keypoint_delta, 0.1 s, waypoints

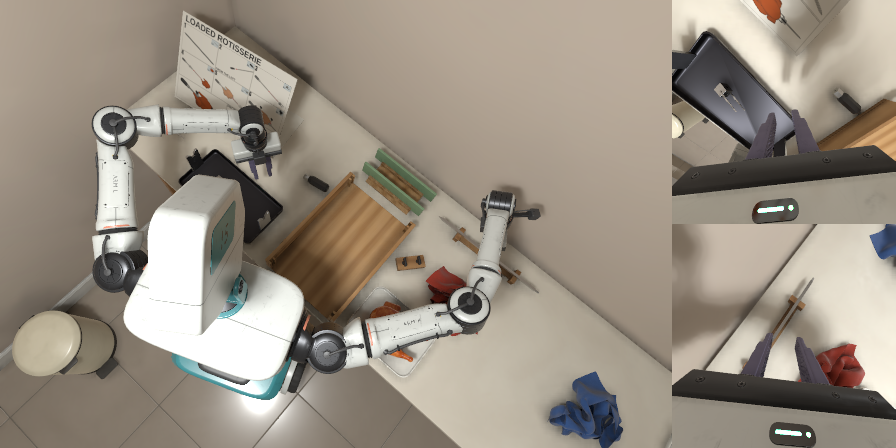R 581 1160 334, 36 92 -18, -24 -9 -97, 43. L -126 1167 556, 3 100 -6, 96 -2 28, 30. Base. Camera 1286, 8 94 32, 100 -9 0

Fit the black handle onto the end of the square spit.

R525534507520487461497495496 L547507510508500514504501484 B500500500
